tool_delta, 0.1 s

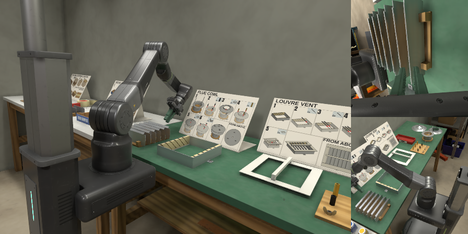R -35 294 1265, -47 70 -54, 46 71 53, 14. Base. Camera 1249, 1 21 98, 100 -5 0

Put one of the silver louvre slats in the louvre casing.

R511500512 B500500500
